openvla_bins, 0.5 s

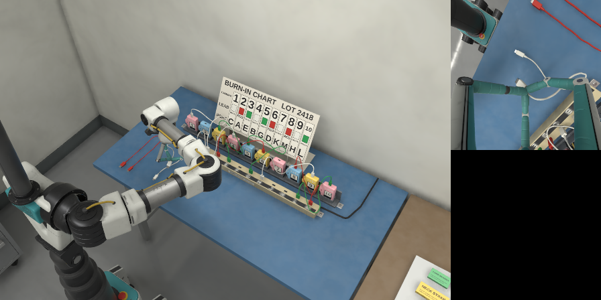R -227 57 1889, -3 72 69, 54 -57 62, 0, tips 0 -3 164, 7 3 167, -7 3 167. Base. Camera 2300, -4 -66 -75

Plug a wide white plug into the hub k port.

216 139 99 169 148 111 0 128 128 128 128 128 128 128 128 128 128 128 128
